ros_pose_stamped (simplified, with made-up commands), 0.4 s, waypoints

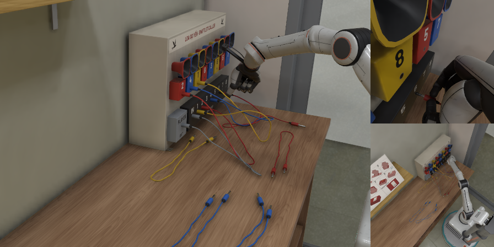R 776 -485 77, 40 5 -91, 11 -99 0, 0, tips 25 51 154, 26 79 157, 9 64 89, -14 61 79, -32 59 72. Base. Camera 173 1243 684, 39 -84 -37, -90 -43 4
pose: {position: {x: 0.7759, y: -0.4855, z: 0.0773}, orientation: {x: -0.977, y: -0.054, z: -0.207, w: 0.013}}
gripper: {position: 0.0000}
thumb: {thumb_x: 0.0251, thumb_y: 0.0511, thumb_z: 0.1545}
index: {index_x: 0.0259, index_y: 0.0787, index_z: 0.1569}
middle: {middle_x: 0.0092, middle_y: 0.0642, middle_z: 0.0886}
ring: {ring_x: -0.0141, ring_y: 0.0608, ring_z: 0.0790}
little: {little_x: -0.0316, little_y: 0.0594, little_z: 0.0718}
base: {forward: 0.0000, left: 0.0000, turn_left: 0.000}

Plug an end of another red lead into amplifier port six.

pose: {position: {x: 0.7848, y: -0.4840, z: 0.0782}, orientation: {x: -0.970, y: -0.058, z: -0.234, w: 0.012}}
gripper: {position: 0.0004}
thumb: {thumb_x: 0.0260, thumb_y: 0.0616, thumb_z: 0.1500}
index: {index_x: 0.0279, index_y: 0.0678, index_z: 0.1508}
middle: {middle_x: 0.0092, middle_y: 0.0642, middle_z: 0.0896}
ring: {ring_x: -0.0141, ring_y: 0.0608, ring_z: 0.0800}
little: {little_x: -0.0309, little_y: 0.0594, little_z: 0.0722}
